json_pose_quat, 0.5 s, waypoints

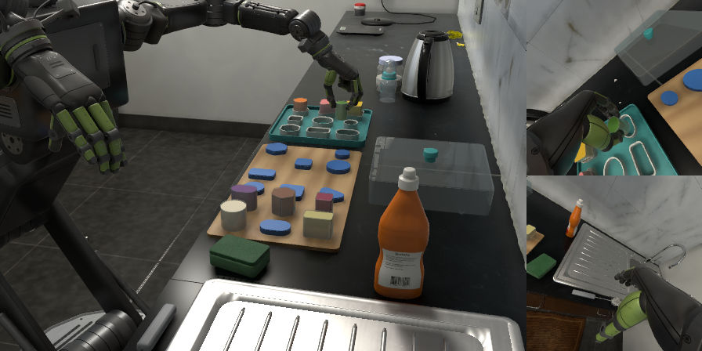R 452 -329 290, 0 0 -100, 100 0 0, 96, tips 15 -12 123, 21 106 124, 4 106 125, -13 107 122, -28 104 102. L 465 533 103, -1 0 -100, -96 -27 1, 24, tips 16 -29 124, 23 -66 125, 6 -69 125, -10 -42 56, -22 -42 51. Base. Camera 1033 -844 602, -46 78 -43, 87 50 -1
{"right": {"position": [0.452, -0.329, 0.290], "rotation": [0.001, -0.707, -0.707, 0.000], "gripper": 0.096, "thumb": [0.015, -0.012, 0.123], "index": [0.021, 0.106, 0.124], "middle": [0.004, 0.106, 0.125], "ring": [-0.013, 0.107, 0.122], "little": [-0.028, 0.104, 0.102]}, "left": {"position": [0.465, 0.533, 0.103], "rotation": [0.004, 0.798, -0.603, -0.004], "gripper": 0.024, "thumb": [0.016, -0.029, 0.124], "index": [0.023, -0.066, 0.125], "middle": [0.006, -0.069, 0.125], "ring": [-0.010, -0.042, 0.056], "little": [-0.022, -0.042, 0.051]}, "base": [0.000, 0.000, 0.000]}

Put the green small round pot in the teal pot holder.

{"right": {"position": [0.451, -0.329, 0.290]}, "left": {"position": [0.460, 0.619, 0.085], "rotation": [0.002, 0.798, -0.603, -0.004], "gripper": 0.009, "thumb": [0.015, -0.042, 0.120], "index": [0.023, -0.061, 0.123], "middle": [0.006, -0.061, 0.122], "ring": [-0.011, -0.042, 0.056], "little": [-0.021, -0.041, 0.052]}}
